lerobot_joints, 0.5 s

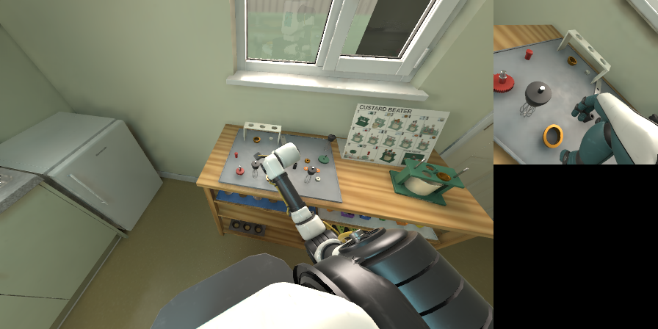R joints 8 20 106 1 -82 30, 468 -372 944, -1 -1 -100, 89 -46 0, 57, tips 15 11 124, 24 83 125, 7 83 125, -10 40 66, -22 39 60. Torso joints 441. Base. Head -25 48. Camera 63 -37 1542, 61 -28 -74, -42 -91 0
{"j1.pos": 7.7, "j2.pos": 19.8, "j3.pos": 106.4, "j4.pos": 1.5, "j5.pos": -81.6, "j6.pos": 30.4, "grip.pos": 60, "thumb_x.pos": 15.1, "thumb_y.pos": 10.6, "thumb_z.pos": 124.2, "index_x.pos": 24.0, "index_y.pos": 82.9, "index_z.pos": 124.8, "middle_x.pos": 6.7, "middle_y.pos": 83.1, "middle_z.pos": 125.0, "ring_x.pos": -10.3, "ring_y.pos": 39.8, "ring_z.pos": 66.1, "little_x.pos": -21.7, "little_y.pos": 38.8, "little_z.pos": 59.9, "t1.pos": 440.6, "forward.pos": 0.0, "left.pos": 0.0, "turn_left.pos": 0.0, "pan.pos": -25.1, "tilt.pos": 47.9}

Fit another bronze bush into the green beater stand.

{"j1.pos": 6.8, "j2.pos": 17.3, "j3.pos": 102.5, "j4.pos": -0.2, "j5.pos": -76.5, "j6.pos": 29.5, "grip.pos": 60, "thumb_x.pos": 15.2, "thumb_y.pos": 10.3, "thumb_z.pos": 124.2, "index_x.pos": 23.9, "index_y.pos": 83.1, "index_z.pos": 124.8, "middle_x.pos": 6.6, "middle_y.pos": 83.3, "middle_z.pos": 125.1, "ring_x.pos": -10.3, "ring_y.pos": 39.8, "ring_z.pos": 66.0, "little_x.pos": -21.4, "little_y.pos": 38.7, "little_z.pos": 59.9, "t1.pos": 440.7, "forward.pos": 0.0, "left.pos": -0.1, "turn_left.pos": 0.0, "pan.pos": -25.1, "tilt.pos": 47.9}
